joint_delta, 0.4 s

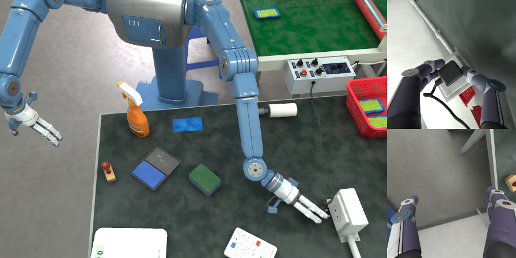R joints 132 0 62 0 -69 -90, 659 -225 893, 0 0 -100, 0 100 0, 126, tips 0 -75 146, 12 74 147, -12 74 147. L joints 104 27 50 70 46 -86, 699 684 808, 33 89 -32, -60 -6 -80, 35, tips 0 27 144, 12 -20 146, -12 -31 147. Torso joints 565. Camera 1135 399 1776, -56 -12 -82, -21 98 0

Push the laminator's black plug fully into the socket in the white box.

R498500497500499500500 L468497458502502468485t500475491i500518493m500521495
